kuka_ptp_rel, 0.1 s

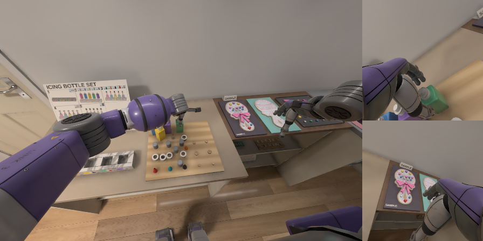R joints 110 104 -111 127 50 -64 62, 332 -450 1062, 0 0 -100, 88 -48 0, 96, tips 15 -12 123, 21 106 124, 4 106 125, -13 107 122. L joints 74 6 -88 72 31 -69 75, 530 -73 933, 0 0 -100, -100 4 0, 58, tips 15 -10 124, 24 -83 125, 6 -83 126, -10 -40 66. Torso joints 537. Base. Camera 84 -12 1430, 65 -10 -75, -15 -99 0

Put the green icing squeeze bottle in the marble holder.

L: PTP_REL {A1 -0.64, A2 -0.17, A3 -0.13, A4 -0.85, A5 -0.54, A6 0.80, A7 0.02}
L: GRIP(58.7)
